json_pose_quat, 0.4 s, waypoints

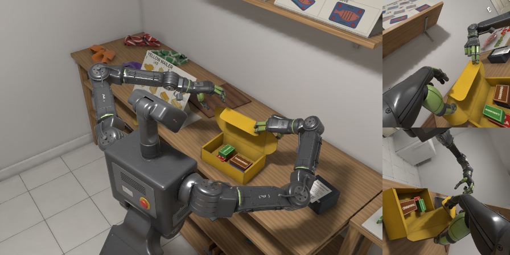R 548 -154 1050, 31 53 -79, -48 80 35, 80, tips 15 -1 125, 24 94 126, 7 94 125, -10 40 66, -22 39 60. L 506 91 1123, 38 -35 -86, -59 62 -51, 61, tips 15 -9 124, 24 -85 125, 6 -85 125, -10 -40 66, -21 -39 60. Base. Camera -588 -684 2022, 61 51 -61, 64 -77 0
{"right": {"position": [0.548, -0.154, 1.050], "rotation": [0.219, -0.204, 0.924, 0.238], "gripper": 0.080, "thumb": [0.015, -0.001, 0.125], "index": [0.024, 0.094, 0.126], "middle": [0.007, 0.094, 0.125], "ring": [-0.010, 0.040, 0.066], "little": [-0.022, 0.039, 0.060]}, "left": {"position": [0.506, 0.091, 1.123], "rotation": [0.114, -0.361, 0.893, -0.242], "gripper": 0.061, "thumb": [0.015, -0.009, 0.124], "index": [0.024, -0.085, 0.125], "middle": [0.006, -0.085, 0.125], "ring": [-0.010, -0.040, 0.066], "little": [-0.021, -0.039, 0.060]}, "base": [0.000, 0.000, 0.000]}

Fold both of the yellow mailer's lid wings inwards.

{"right": {"position": [0.548, -0.153, 1.049], "rotation": [0.219, -0.203, 0.925, 0.236]}, "left": {"position": [0.516, 0.101, 1.125], "rotation": [0.099, -0.259, 0.934, -0.225], "gripper": 0.067, "thumb": [0.015, -0.005, 0.124], "index": [0.024, -0.088, 0.125], "middle": [0.006, -0.088, 0.125], "little": [-0.021, -0.039, 0.059]}}
